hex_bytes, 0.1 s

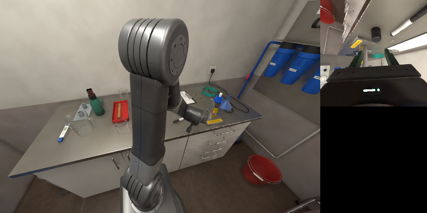R 250 500 493, 41 68 61, -84 1 55, 64. Base. Camera 610, 0 64 77, 100 0 0

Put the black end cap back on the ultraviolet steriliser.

8758268648008008006A8800800800
